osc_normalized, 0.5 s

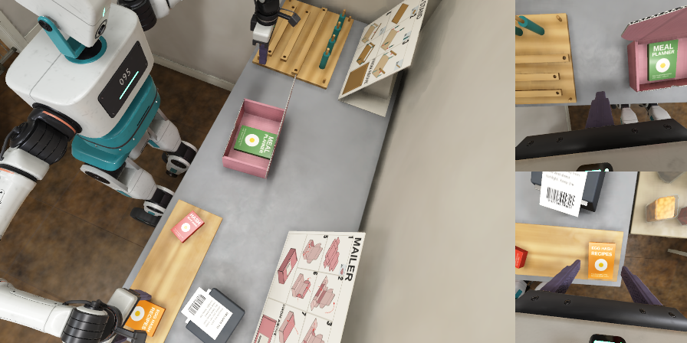R 384 -537 80, 0 0 -100, -12 -99 0, 99. L 430 329 161, 0 0 -100, 7 -100 0, 0. Base. Camera 629 -389 959, -9 37 -92, 94 34 5

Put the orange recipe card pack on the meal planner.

[0.007, -0.009, -0.343, 0.000, 0.000, 0.000, -0.54, 0.000, 0.000, 0.000, 0.000, 0.000, 0.000, 1.00, 0.000, 0.000, 0.000]
